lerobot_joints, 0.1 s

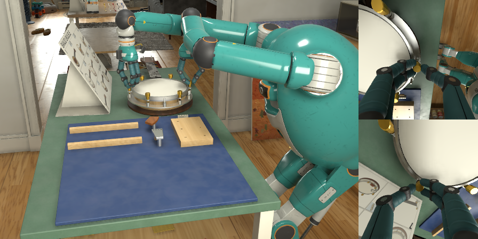R joints 119 45 -67 59 -89 101 89, 646 -140 89, 0 0 -100, -67 74 0, 7, tips 0 -13 145, 12 11 146, -12 12 146. L joints 127 15 -66 80 -85 100 -83, 411 -158 88, 0 1 -100, -100 -6 0, 8, tips 0 13 145, 12 -12 145, -12 -11 146. Torso joints 361. Base. Camera 601 1279 568, -9 -91 -41, -99 10 0
{"right_j1.pos": 119.1, "right_j2.pos": 44.8, "right_j3.pos": -66.9, "right_j4.pos": 58.6, "right_j5.pos": -89.4, "right_j6.pos": 101.3, "right_j7.pos": 88.7, "right_grip.pos": 6, "right_thumb_x.pos": 0.0, "right_thumb_y.pos": -12.9, "right_thumb_z.pos": 144.7, "right_index_x.pos": 11.5, "right_index_y.pos": 11.5, "right_index_z.pos": 145.5, "right_middle_x.pos": -11.5, "right_middle_y.pos": 11.7, "right_middle_z.pos": 145.7, "left_j1.pos": 127.5, "left_j2.pos": 15.0, "left_j3.pos": -65.9, "left_j4.pos": 79.6, "left_j5.pos": -84.5, "left_j6.pos": 100.1, "left_j7.pos": -83.4, "left_grip.pos": 6, "left_thumb_x.pos": 0.0, "left_thumb_y.pos": 12.9, "left_thumb_z.pos": 144.8, "left_index_x.pos": 11.5, "left_index_y.pos": -12.0, "left_index_z.pos": 145.2, "left_middle_x.pos": -11.5, "left_middle_y.pos": -11.4, "left_middle_z.pos": 145.7, "t1.pos": 361.1, "forward.pos": 0.0, "left.pos": 0.0, "turn_left.pos": 0.0}

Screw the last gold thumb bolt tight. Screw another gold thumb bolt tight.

{"right_j1.pos": 119.5, "right_j2.pos": 45.0, "right_j3.pos": -67.6, "right_j4.pos": 59.0, "right_j5.pos": -88.8, "right_j6.pos": 101.1, "right_j7.pos": 116.7, "right_grip.pos": 0, "right_thumb_x.pos": 0.0, "right_thumb_y.pos": -3.2, "right_thumb_z.pos": 140.7, "right_index_x.pos": 11.5, "right_index_y.pos": 4.9, "right_index_z.pos": 143.0, "right_middle_x.pos": -11.5, "right_middle_y.pos": 4.5, "right_middle_z.pos": 142.7, "left_j1.pos": 126.9, "left_j2.pos": 15.1, "left_j3.pos": -65.1, "left_j4.pos": 79.9, "left_j5.pos": -85.2, "left_j6.pos": 100.5, "left_j7.pos": -111.3, "left_grip.pos": 0, "left_thumb_x.pos": 0.0, "left_thumb_y.pos": 2.8, "left_thumb_z.pos": 140.3, "left_index_x.pos": 11.5, "left_index_y.pos": -5.6, "left_index_z.pos": 142.6, "left_middle_x.pos": -11.5, "left_middle_y.pos": -5.4, "left_middle_z.pos": 142.9, "t1.pos": 361.3, "forward.pos": 0.0, "left.pos": 0.0, "turn_left.pos": 0.0}
